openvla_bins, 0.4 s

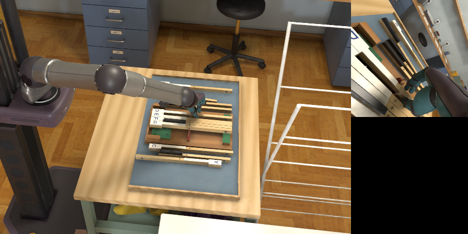R 90 -16 1960, 31 67 67, 7 -72 69, 15, tips 15 33 124, 23 63 126, 6 63 125, -10 43 56, -22 42 51. Base. Camera 1456, 2 -70 -72

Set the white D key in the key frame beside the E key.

127 117 114 128 128 128 50 127 127 128 128 128 128 128 128 128 128 128 128 128 128 128 128 128 128
